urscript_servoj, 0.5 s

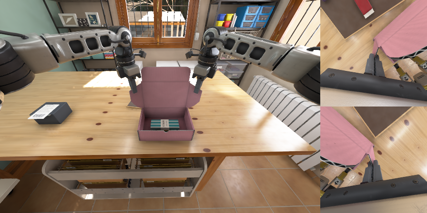R joints 99 27 -88 63 -84 94 -18, 573 -170 197, 5 7 -100, 81 -58 0, 2. L joints 104 20 -99 61 -76 88 -14, 571 119 199, 6 -7 -100, -81 -59 -1, 2. Torso joints 485. Base. Head 0 38. Camera 126 0 450, 79 0 -62, 0 -100 0
servoj([1.7213, 0.4637, -1.5376, 1.0938, -1.4723, 1.6396, -0.3110]) # right
rq_move(250) # right
servoj([1.8192, 0.3475, -1.7232, 1.0639, -1.3186, 1.5399, -0.2391]) # left
rq_move(251) # left
set_torso([0.485])
set_base([0.000, 0.000, 0.0000])
set_head([-0.0001, 0.6644])

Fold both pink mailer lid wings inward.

servoj([1.7603, 0.4683, -1.5948, 1.2061, -1.4658, 1.6069, 0.3388]) # right
rq_move(255) # right
servoj([1.8537, 0.3336, -1.7632, 1.1524, -1.3266, 1.5111, 0.3992]) # left
rq_move(255) # left
set_torso([0.484])
set_base([0.000, 0.000, -0.0003])
